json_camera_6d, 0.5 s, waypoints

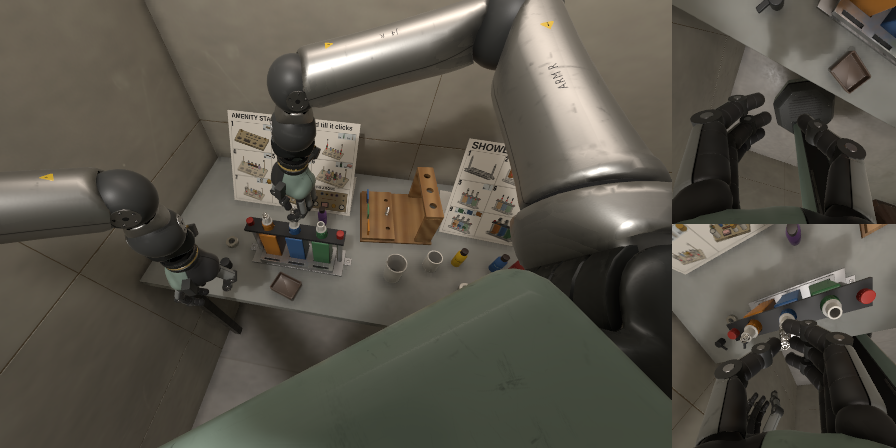R -105 -40 638, -14 52 84, 89 44 -12, 7, tips 0 -12 144, 23 8 145, 0 13 147, -23 7 145. L -273 144 594, -1 57 82, 97 -18 13, 30, tips 0 25 145, 23 -30 147, 0 -22 147, -23 -30 146. Base. Head -26 55. Camera 743, 0 -57 -82
{"right": {"position": [-0.105, -0.040, 0.638], "rotation": [0.430, -0.736, 0.522, 0.891, 0.438, -0.116], "gripper": 0.007, "thumb": [0.000, -0.012, 0.144], "index": [0.023, 0.008, 0.145], "middle": [0.000, 0.013, 0.147], "ring": [-0.023, 0.007, 0.145]}, "left": {"position": [-0.273, 0.144, 0.594], "rotation": [-0.223, -0.804, 0.552, 0.975, -0.179, 0.133], "gripper": 0.030, "thumb": [0.000, 0.025, 0.145], "index": [0.023, -0.030, 0.147], "middle": [0.000, -0.022, 0.147], "ring": [-0.023, -0.030, 0.146]}, "base": [0.000, 0.000, 0.000], "head": [-0.446, 0.959]}

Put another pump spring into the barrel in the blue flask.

{"right": {"position": [-0.102, -0.039, 0.641], "rotation": [0.429, -0.739, 0.520, 0.890, 0.443, -0.106], "gripper": 0.000, "thumb": [0.000, -0.007, 0.143], "index": [0.023, 0.007, 0.145], "middle": [0.000, 0.006, 0.144], "ring": [-0.023, 0.008, 0.145]}, "left": {"position": [-0.272, 0.144, 0.594], "rotation": [-0.223, -0.803, 0.552, 0.975, -0.178, 0.134], "gripper": 0.030, "thumb": [0.000, 0.025, 0.145], "index": [0.023, -0.030, 0.147], "middle": [0.000, -0.023, 0.147], "ring": [-0.023, -0.030, 0.146]}, "base": [0.000, 0.000, 0.001], "head": [-0.445, 0.959]}
